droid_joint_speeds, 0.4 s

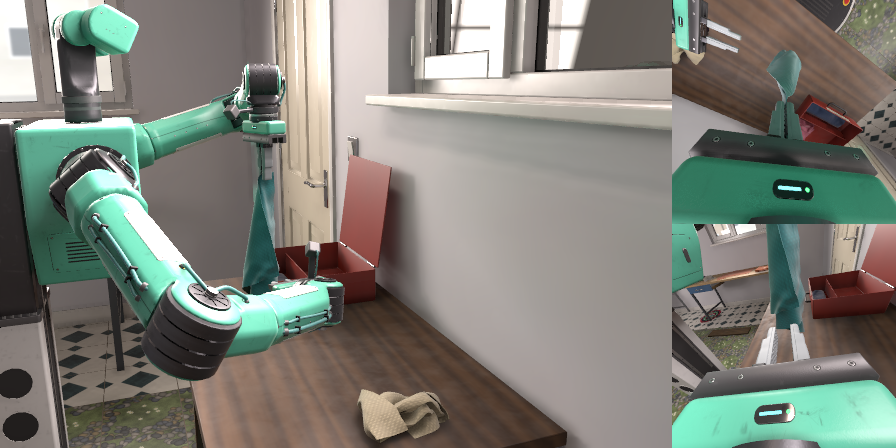R joints 40 68 -66 117 153 -49 -99, 415 -157 199, -13 98 -15, 99 13 0, 20. L joints 104 19 -76 112 110 -101 -64, 424 -2 415, -1 -1 -100, -33 94 -1, 2. Torso joints 685. Base. Camera 130 -1332 618, 32 92 -23, 94 -33 -2

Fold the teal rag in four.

[0.02, -0.03, -0.01, -0.02, -0.02, -0.03, 0.02, 0.82, 0.09, 0.01, -0.10, -0.01, 0.04, 0.09, -0.39, 1.00, 0.000, 0.000, 0.000, 0.000]
